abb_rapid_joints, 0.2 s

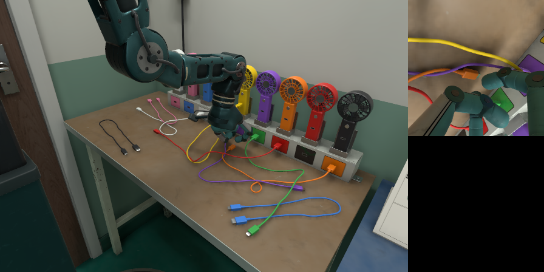R joints 5 7 75 -1 -97 -5, 449 -29 24, 43 0 -90, 90 0 43, 26, tips 0 29 105, 15 9 137, -15 8 136. Torso joints 831. Base. Camera -111 -419 439, 64 58 -50, 68 -73 1
MoveAbsJ [4.9,7.3,75.4,-1.2,-96.9,-4.8], vmax, fine, tool0;
g_MoveTo 25.9;
Set_thumb [0.0,29.4,104.9];
Set_index [15.0,8.7,136.7];
Set_middle [-14.7,8.5,136.3];
Set_torso [830.6];
Set_base [0.0,0.0,0.0];

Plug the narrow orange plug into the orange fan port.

MoveAbsJ [5.0,7.2,71.3,-1.3,-92.7,-5.1], vmax, fine, tool0;
g_MoveTo 25.8;
Set_thumb [0.0,29.4,105.9];
Set_index [15.2,8.3,136.8];
Set_middle [-14.5,8.6,135.9];
Set_base [0.2,0.0,0.0];
